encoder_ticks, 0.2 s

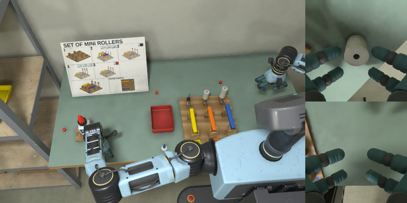R joints 94 54 -93 105 -87 90 -39, 468 -220 987, 0 0 -100, 0 -100 0, 28, tips 19 -22 109, 19 22 109, -19 22 109, -19 -22 109. L joints 79 111 -105 100 90 -64 18, 258 586 847, 0 0 -100, -87 -50 0, 38, tips 19 27 112, 19 -27 111, -19 -27 111, -19 26 111. Torso joints 708. Base. Camera -212 357 1992, 54 -2 -84, -6 -100 -2
3121,2660,989,3244,1054,3069,1605,28,19,-22,109,19,22,109,-19,22,109,-19,-22,109,2944,3314,848,3184,3068,1321,2254,38,19,27,112,19,-27,111,-19,-27,111,-19,26,111,708,0,0,2048

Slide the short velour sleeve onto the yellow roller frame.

3121,2660,989,3244,1054,3069,1605,28,19,-22,109,19,22,109,-19,22,108,-19,-21,109,2944,3314,849,3188,3066,1321,2258,38,19,27,111,19,-27,112,-19,-27,111,-19,27,111,708,0,0,2048
